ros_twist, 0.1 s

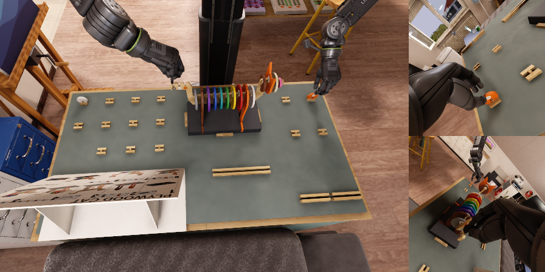R 507 -161 254, -1 7 -100, -9 99 7, 1, tips 13 33 104, 21 46 105, 5 47 105, -9 36 47, -18 36 43. L 389 348 70, 10 1 -99, -99 -9 -10, 15, tips 13 -26 104, 20 -53 106, 5 -53 105, -9 -34 55, -18 -33 50. Base. Camera 931 -64 710, -46 0 -89, -3 100 1

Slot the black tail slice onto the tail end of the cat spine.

right_twist: {linear: {x: 0.000, y: 0.005, z: -0.023}, angular: {x: 0.00, y: 0.00, z: 0.00}}
right_gripper: {position: 0.000}
right_thumb: {thumb_x: 0.000, thumb_y: 0.000, thumb_z: 0.000}
right_index: {index_x: 0.000, index_y: 0.000, index_z: 0.000}
right_middle: {middle_x: 0.000, middle_y: 0.000, middle_z: 0.000}
right_ring: {ring_x: 0.000, ring_y: 0.000, ring_z: 0.000}
right_little: {little_x: 0.000, little_y: 0.000, little_z: 0.000}
left_twist: {linear: {x: 0.000, y: 0.000, z: 0.000}, angular: {x: 0.00, y: 0.00, z: 0.00}}
left_gripper: {position: 0.016}
left_thumb: {thumb_x: 0.000, thumb_y: 0.000, thumb_z: 0.000}
left_index: {index_x: 0.000, index_y: 0.000, index_z: 0.000}
left_middle: {middle_x: 0.000, middle_y: 0.000, middle_z: 0.000}
left_ring: {ring_x: 0.000, ring_y: 0.000, ring_z: 0.000}
left_little: {little_x: 0.000, little_y: 0.000, little_z: 0.000}
cmd_vel: {linear: {x: 0.000, y: 0.000}, angular: {z: 0.00}}
